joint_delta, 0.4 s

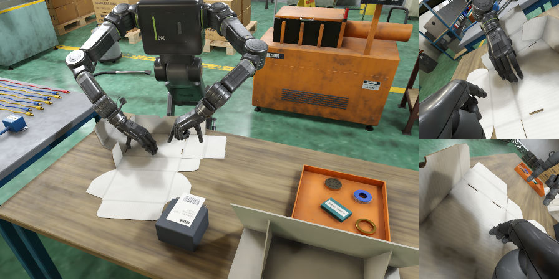R joints 66 27 -83 69 102 -50 -56, 518 -57 14, 2 4 -100, 11 99 4, 96, tips 15 -12 122, 21 106 124, 2 109 125, -12 106 122, -28 104 102. L joints 75 33 -80 61 116 -59 -63, 579 142 107, 3 -10 -99, -22 97 -11, 72, tips 15 12 123, 15 -105 124, 6 -43 75, -10 -40 66, -21 -38 60. Torso joints 304. Base. Camera 1490 363 778, -80 -11 -59, -11 99 -4

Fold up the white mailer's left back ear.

R494485486478489501507494t501505501i500500500m500497502r500500500l500500500 L501498501496501498499500t500500500i501500500m500500500r499500500l500499499 T499 B500500500
